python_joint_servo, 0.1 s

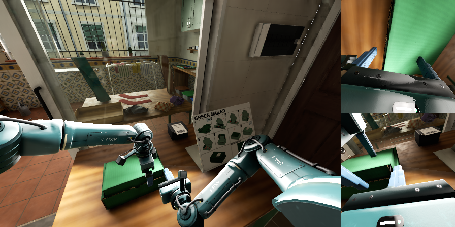R joints 63 40 -120 123 -29 -93 114, 434 -145 95, 96 -1 -27, 0 -100 0, 0. L joints 99 -4 -119 76 -76 63 -14, 463 -64 111, 6 0 -100, 100 2 6, 110. Torso joints 410. Base. Camera 111 -34 583, 81 -32 -49, -37 -93 0
right.servo_j([1.092, 0.691, -2.090, 2.149, -0.502, -1.618, 1.997])
right.gripper.move(0.000)
left.servo_j([1.728, -0.067, -2.080, 1.329, -1.333, 1.104, -0.240])
left.gripper.move(0.110)
torso.move(0.410)
base.move(0.000, 0.000, 0.000)

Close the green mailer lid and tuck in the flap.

right.servo_j([1.091, 0.689, -2.090, 2.134, -0.469, -1.590, 1.997])
left.servo_j([1.667, -0.077, -2.061, 1.244, -1.268, 1.156, -0.329])
torso.move(0.409)
